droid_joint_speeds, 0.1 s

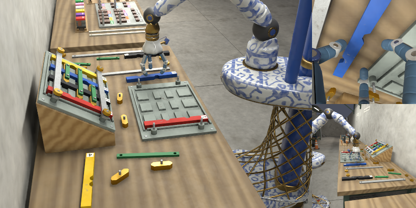R joints -33 39 -26 95 22 52 -119, 538 125 53, -1 1 -100, -45 89 2, 68, tips 0 -42 147, 36 21 147, -37 21 147. Torso joints 531. Base. Camera 202 1645 784, 18 -84 -51, -98 -21 0

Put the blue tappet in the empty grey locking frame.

[0.01, 0.00, 0.04, 0.13, 0.04, -0.23, -0.05, 0.51, 0.000, 0.000, 0.000, 0.000, 0.000, 0.000, 0.000, 0.000, 0.000, 0.000, 0.000, 0.000, 0.00]
